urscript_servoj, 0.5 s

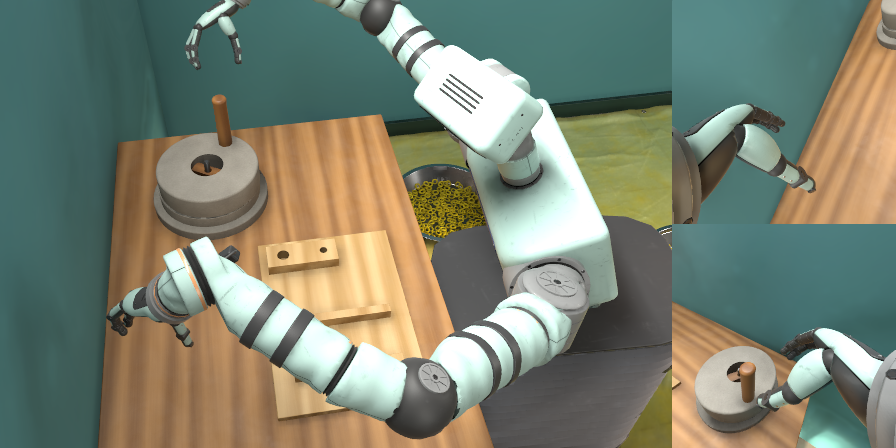R joints 99 89 -46 72 147 -91 42, 625 -351 246, -8 55 -83, 99 16 2, 64, tips 13 1 105, 18 77 105, 4 78 105. L joints 122 69 -73 72 121 -86 36, 699 235 210, 0 0 -100, -93 37 0, 80, tips 13 7 104, 18 -86 105, 3 -86 105. Torso joints 80. Base. Camera 501 785 1012, -6 -67 -74, -100 9 0
servoj([1.7231, 1.5544, -0.8065, 1.2562, 2.5647, -1.5813, 0.7323]) # right
rq_move(52) # right
set_thumb([0.013, 0.001, 0.105]) # right
set_index([0.018, 0.077, 0.105]) # right
set_middle([0.004, 0.078, 0.105]) # right
servoj([2.1335, 1.1959, -1.2775, 1.2496, 2.1186, -1.4951, 0.6273]) # left
rq_move(1) # left
set_thumb([0.013, 0.007, 0.104]) # left
set_index([0.018, -0.086, 0.105]) # left
set_middle([0.003, -0.086, 0.105]) # left
set_torso([0.080])
set_base([0.000, 0.000, 0.0000])

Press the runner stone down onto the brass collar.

servoj([1.6372, 1.8046, -0.8499, 1.6813, 2.3463, -1.3290, 1.1573]) # right
rq_move(103) # right
set_thumb([0.013, 0.009, 0.105]) # right
set_index([0.018, 0.068, 0.105]) # right
set_middle([0.004, 0.068, 0.105]) # right
set_thumb([0.013, 0.007, 0.105]) # left
set_base([0.000, 0.000, 0.0001])
